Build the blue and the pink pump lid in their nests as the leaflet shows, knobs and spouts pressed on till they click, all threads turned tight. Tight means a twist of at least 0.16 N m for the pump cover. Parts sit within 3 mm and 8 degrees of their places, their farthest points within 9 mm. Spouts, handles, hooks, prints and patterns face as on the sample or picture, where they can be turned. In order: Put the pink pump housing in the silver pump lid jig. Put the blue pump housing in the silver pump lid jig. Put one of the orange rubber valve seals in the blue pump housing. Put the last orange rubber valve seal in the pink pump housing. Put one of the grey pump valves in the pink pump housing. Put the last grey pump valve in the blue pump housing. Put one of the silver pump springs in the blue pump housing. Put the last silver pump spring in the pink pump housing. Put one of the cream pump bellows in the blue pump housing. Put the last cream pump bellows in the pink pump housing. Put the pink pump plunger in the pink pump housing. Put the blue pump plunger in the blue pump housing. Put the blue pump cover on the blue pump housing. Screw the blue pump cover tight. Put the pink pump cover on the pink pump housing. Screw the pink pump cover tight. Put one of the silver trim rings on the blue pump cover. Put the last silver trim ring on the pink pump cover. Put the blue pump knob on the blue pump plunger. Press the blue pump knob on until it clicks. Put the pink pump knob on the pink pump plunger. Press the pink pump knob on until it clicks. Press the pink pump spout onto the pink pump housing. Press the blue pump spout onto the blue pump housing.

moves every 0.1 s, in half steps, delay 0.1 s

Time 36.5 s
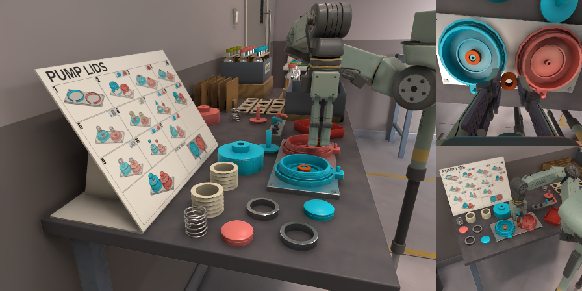C520 R557556422499600500524501597025e570512510

R499506572502508498500e573502551
R499512548500504500500
R498510524
R499502508502502500500
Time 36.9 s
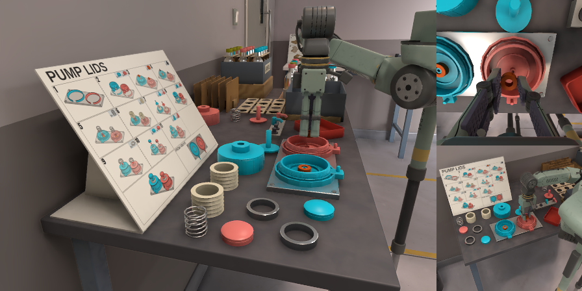C520 R557557437500600499529501596025e585513522

R500500500
hold
hold
hold
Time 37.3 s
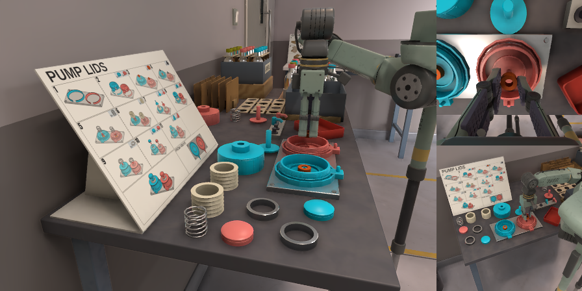C520 R557558438500600500529500596025e586514522

R498512500
R498524500
R500528500
R502524500
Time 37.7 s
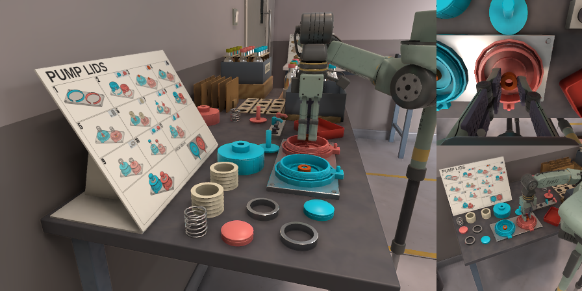C520 R556561438500600500530500596025e586515522

R500518500
R500516500
hold
hold
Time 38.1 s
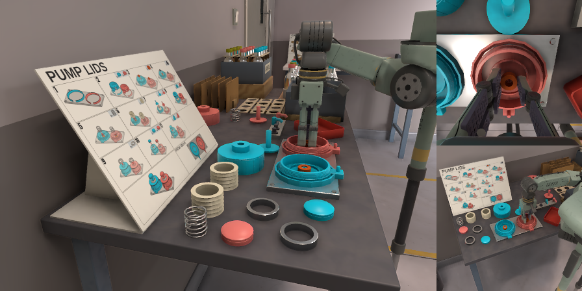C520 R556565438500600500530500596025e586517523

hold
R500502500500500500509
hold
hold
hold
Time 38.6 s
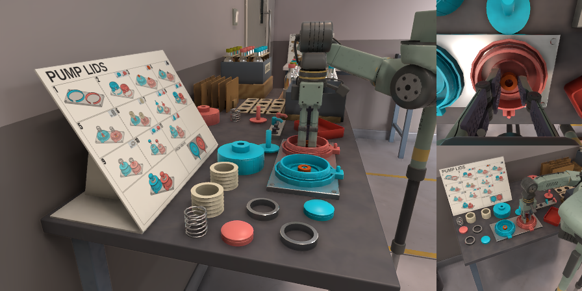C520 R556565438500600500530500596030e586517523

R500494500
R500486500
R500484500
R500488500
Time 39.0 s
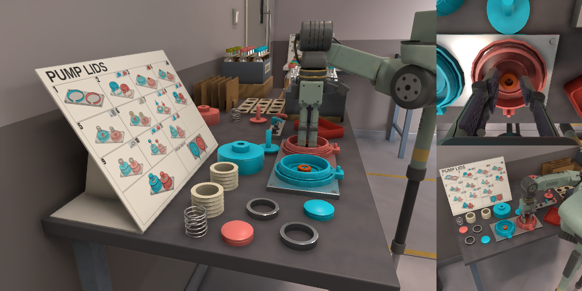C520 R556564438500600500530500596034e586517523

hold
hold
R500500500500500500480
hold
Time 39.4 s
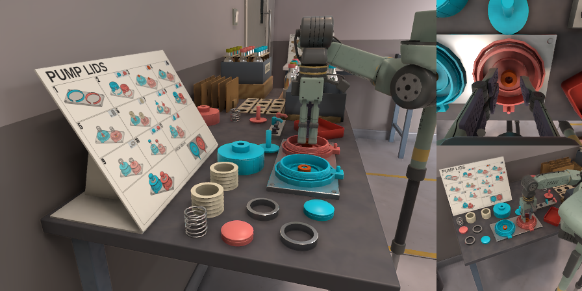C520 R556562438500600500530500596034e586516522

hold
hold
hold
hold
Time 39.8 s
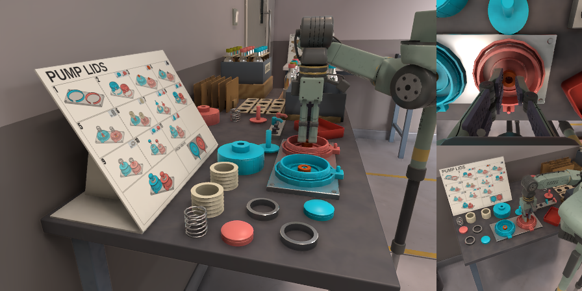C520 R556562438500600500530500596015e586516522

R500502500
R500508500
R500514500
R500516500
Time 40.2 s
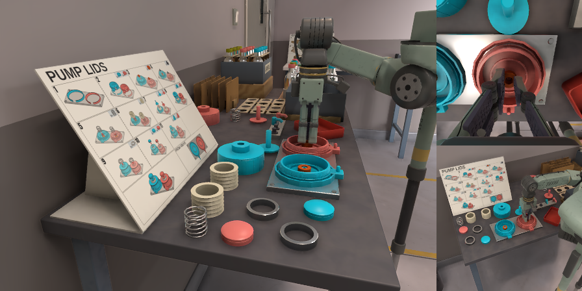C520 R556563438500600500529500596014e586516523

R500518500
R500522500
R500522500
R500520500
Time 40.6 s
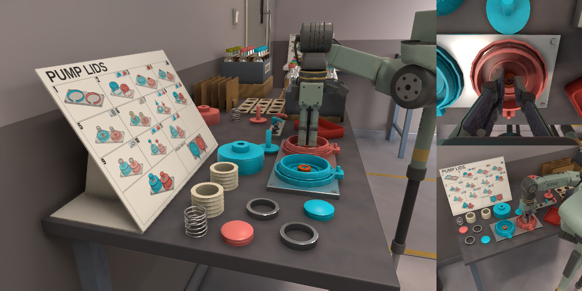C520 R556565438500600500530500596014e586518523

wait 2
R500498500
R498478502500500498507
R495456513500500500500e514478503
R493446529e537458508
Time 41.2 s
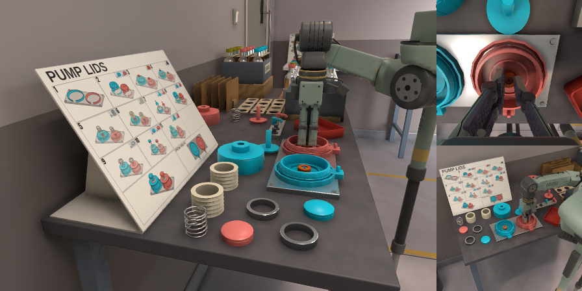C520 R556564438500600500529500596014e586517523

R487464550e560462520
R481486570e569486525
R477500589e583490528
R474506599e581502526
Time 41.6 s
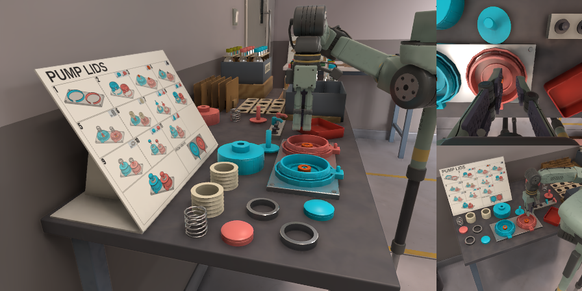C520 R554556448500600500529500596021e596512526

R472508603e573512523
R470510605e570500515
R473510595e557492508
R478510585e543504508
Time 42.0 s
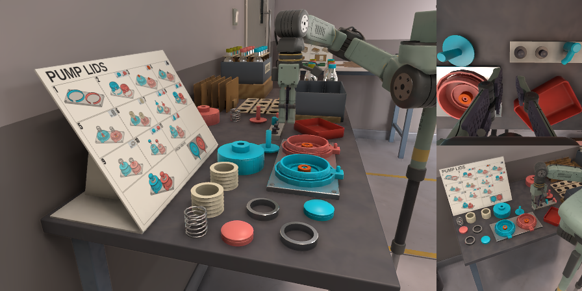C520 R548558469500600499529501596021e612512531

R484514560e525516508
R488516543
R494510519
R499504506
